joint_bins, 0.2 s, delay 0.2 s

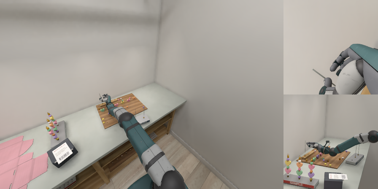R joints -9 77 48 -41 94, 923 173 135, 68 72 13, 72 -69 0, 10, tips 18 29 106, 18 65 108, 7 44 74. Torso joints 568. Base. Camera 19 135 717, 74 -35 -57, -43 -90 0

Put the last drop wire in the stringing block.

127 137 111 136 128 27 128 128 128 128 128 128 128 128 128 128 128 128 128
